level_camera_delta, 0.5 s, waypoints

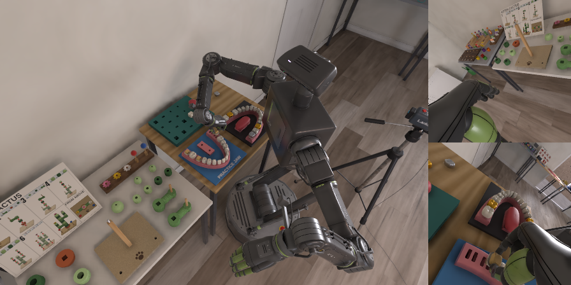R 22 1038 872, 0 100 0, 77 0 64, 8, tips 15 31 124, 15 62 125, 7 45 63, -10 43 57, -21 41 51. L 122 797 185, 0 100 0, 98 0 18, 96, tips 15 12 123, 21 -106 124, 4 -106 125, -13 -107 122, -28 -104 102. Base. Camera 1124, 1 80 61, 100 -1 0

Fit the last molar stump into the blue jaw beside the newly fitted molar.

R500506500500500500492t500507498i501494498m500500500r500500500l501500501 L500500500500500500500 B500500500
